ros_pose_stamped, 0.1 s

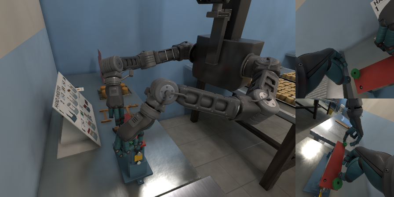R 703 -3 193, 0 0 -100, 43 90 0, 29, tips 21 28 123, 23 71 125, 6 72 125, -10 40 66. L 753 164 191, 0 0 -100, -99 12 0, 35, tips 15 -22 125, 23 -72 125, 7 -71 125, -10 -40 66. Base. Camera 949 497 588, -54 -69 -48, -79 61 3
right_pose: {position: {x: 0.7030, y: -0.0029, z: 0.1933}, orientation: {x: 0.221, y: 0.975, z: 0.001, w: 0.001}}
right_gripper: {position: 0.0285}
right_thumb: {thumb_x: 0.0207, thumb_y: 0.0281, thumb_z: 0.1235}
right_index: {index_x: 0.0234, index_y: 0.0715, index_z: 0.1251}
right_middle: {middle_x: 0.0062, middle_y: 0.0717, middle_z: 0.1253}
right_ring: {ring_x: -0.0099, ring_y: 0.0404, ring_z: 0.0656}
left_pose: {position: {x: 0.7527, y: 0.1636, z: 0.1911}, orientation: {x: -0.665, y: 0.747, z: -0.001, w: 0.002}}
left_gripper: {position: 0.0346}
left_thumb: {thumb_x: 0.0149, thumb_y: -0.0218, thumb_z: 0.1247}
left_index: {index_x: 0.0232, index_y: -0.0715, index_z: 0.1251}
left_middle: {middle_x: 0.0066, middle_y: -0.0713, middle_z: 0.1252}
left_ring: {ring_x: -0.0100, ring_y: -0.0400, ring_z: 0.0659}
base: {forward: 0.0000, left: 0.0000, turn_left: 0.000}

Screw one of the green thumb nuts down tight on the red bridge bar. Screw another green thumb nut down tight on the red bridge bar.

right_pose: {position: {x: 0.7009, y: -0.0234, z: 0.1913}, orientation: {x: 0.148, y: 0.989, z: 0.001, w: 0.001}}
right_gripper: {position: 0.0297}
right_thumb: {thumb_x: 0.0137, thumb_y: 0.0261, thumb_z: 0.1235}
right_index: {index_x: 0.0241, index_y: 0.0721, index_z: 0.1254}
right_ring: {ring_x: -0.0098, ring_y: 0.0404, ring_z: 0.0651}
left_pose: {position: {x: 0.7440, y: 0.1612, z: 0.1901}, orientation: {x: -0.691, y: 0.723, z: -0.004, w: -0.001}}
left_gripper: {position: 0.0351}
left_thumb: {thumb_x: 0.0149, thumb_y: -0.0217, thumb_z: 0.1248}
left_index: {index_x: 0.0233, index_y: -0.0717, index_z: 0.1251}
left_ring: {ring_x: -0.0100, ring_y: -0.0400, ring_z: 0.0654}
